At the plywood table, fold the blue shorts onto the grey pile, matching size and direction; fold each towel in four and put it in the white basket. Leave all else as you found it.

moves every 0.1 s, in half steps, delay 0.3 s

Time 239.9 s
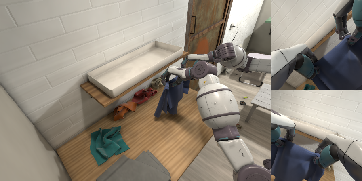C538 R563639461454589503432463563000t524551652i530571654m506568653e687661501 L532640432464591518559538429002t523450651i530426654m506427653e583653301

R498534480501500494500 L498534480500504496500
R506534477 L506532479501502494500e505516472
R513532475498500496500 L511532475499502494500
R519530474498500496500 L517528474498502496500
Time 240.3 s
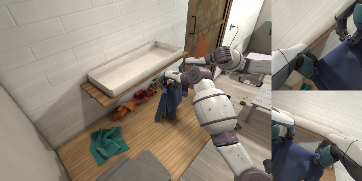C538 R560645459458591504430465563000t524551652i530571654m506568653e684663499 L530646429469593520558535427002t523450651i530426654m506427653e584656298

R519528472498500496500 L521528472500502496500
R519530472500500496500 L519530470501502494500
R519530472501500494500 L517530472499502494500
R519532472e502508498 L517532472499502494500
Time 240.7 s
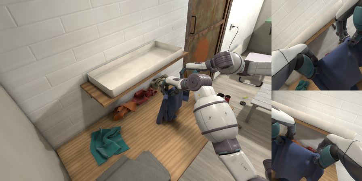C538 R563652454461592503429468563000t524551652i530571654m506568653e684666498 L532653424472594520558533426002t523450651i530426654m506427653e585659292

R519532472498500496500 L519532472499502494500
R521532470499500494500 L519532472499502494500
R519530470 L519532472
R519532470498500496500 L519534470499502494500
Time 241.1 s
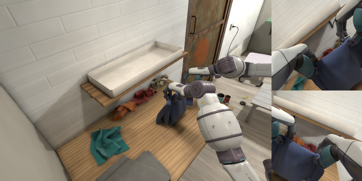C538 R567659448464593504428469563000t524551652i530571654m506568653e684669497 L536659418476595520558531425002t523450651i530426654m506427653e587664285

R519534472499500494500 L519532470499502494500
R519532472 L519532470499502494500e512512465
R521532470498500496500 L521532472499502494500
R523530470501500494500 L521532470
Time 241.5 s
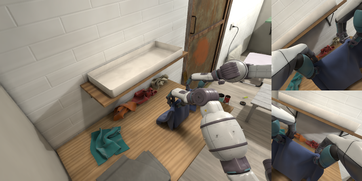C538 R571666442466594503427472563000t524551652i530571654m506568653e685672495 L540667412479596520558528424002t523450651i530426654m506427653e590669279

R523530470501500494500 L523530472500502496500
R521530472 L521530472501502494500
R523530472500498496500 L521530472499502494500
R523528472501498494500e501510494 L521528472498502496500
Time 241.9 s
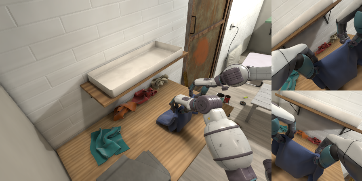C538 R575672436469595502426475563000t524551652i530571654m506568653e685676493 L545673406483597520558526423002t523450651i530426654m506427653e593673272

R521528472501500494500e495512491 L521528472498502496500t502475489
R521528472e497514490 L521528472500502496500
R521528472500500496500 L521528474500502496500
R521526474 L521526474498502496500
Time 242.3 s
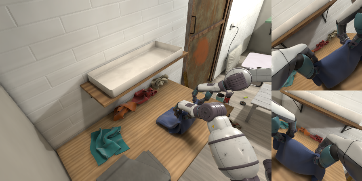C538 R580679430472596502425477562000t524551652i530571654m506568653e686679491 L549679400486597520558524422002t523450651i530426654m506428653e596676265

R521526476500500496500 L519526476498502496500
R519526476501500494500 L519526476500502496500
R519526474 L519526476501502494500
R519524476500500496500 L519524474499502494500
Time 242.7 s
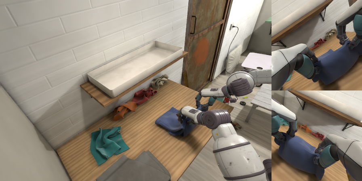C538 R585684424475597503425478562000t524551652i530571654m506568653e686682489 L554685395489597520558522422002t523450651i530426654m506427653e600679259

R519524476500500496500 L519524476
R518524478500500496500 L518524478500502496500
R518524478500500496500 L516524478500502496500
R519522476 L518524478498502496500e513502471
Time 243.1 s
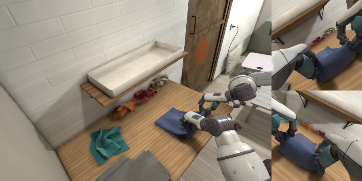C538 R589690419477597503424480562000t524551652i530571654m506568653e686686487 L558691389492598520558520421002t523450651i530426654m506428653e604682253

R518522478502498496500e499510492 L518522478498502496500
R518522480e499508492 L516522478
R516522480500500496500e499510490 L516522480500502496500
R510514485 L509514487
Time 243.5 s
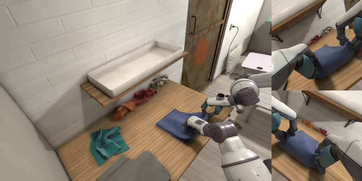C538 R593695414480598503424482562000t524551652i530571654m506568653e686689484 L562696385495598520557519420002t523450651i530426654m506428653e607683247

L503504494
hold
R500500502
hold
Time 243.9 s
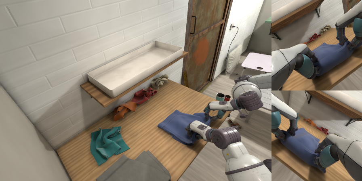C538 R596699410481598504423483561000t524551652i530571654m506568653e686691482 L565700381497598520557518420002t523450651i530426654m506428653e611684243

hold
Rt501526489i499481492m500494497
Rt500513495i499489496m500498499
Rt498497500i499499499m500504501
Rt498492501i499502500m500505501
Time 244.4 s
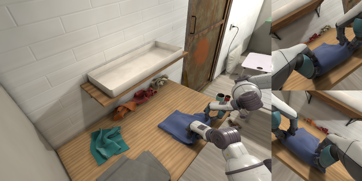C538 R596699410482598504423483561000t524551652i531571654m506568653e686691482 L565700381497598519557518420002t523450651i530426654m506428653e611684243

Rt498491501i500503500m500505501
Rt498493502i500503501m500503501
Rt499495501i500504501m500504501
Rt500496500i500505500m500505500
hold
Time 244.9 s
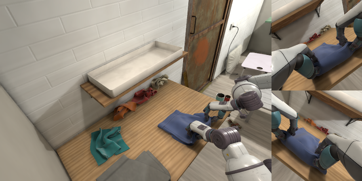C538 R596699410482598504423483561010t522543653i530573654m506573654e686691482 L565700381497598519557518419002t523450651i530426654m506428653e611684243

hold
hold
hold
Rt500496500i500503500m500503500
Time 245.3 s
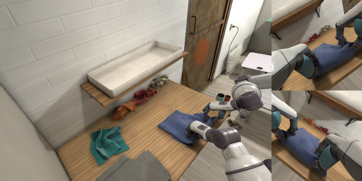C538 R596699410482598504423483561020t521538653i530578654m506578654e686691482 L565700381497598519557518419002t523450651i530426654m506428653e611684243

Rt500495500i500505500m500505500
hold
hold
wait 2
R499490506498498500500t500497500i500502500m500503500
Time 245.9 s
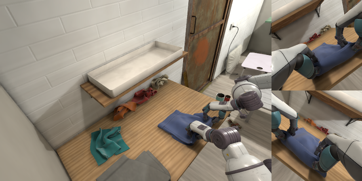C538 R596699410482598504423483561028t521534653i530583654m506583654e686691482 L565700381497598519557518419002t523450651i530426654m506428653e611684243

R498470518496494496500
R495454526495490493500t500497500i500503500m500503500
R495450530495490493500t500496500i500504500m500503500
R483462526497486494500
R464480518498480496500e500468524
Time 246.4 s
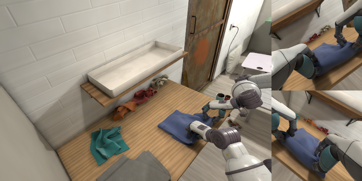C538 R596696412483598502422485560033t521531653i530585654m506585654e686690483 L565700381497598519557518419002t523450651i530426654m506428653e611684243

R448496513500476496500m500501500e496474520
R440500512500474498500e496476516
R438500512500472498500t500499500i500501500m500501500
R438500514500470498500
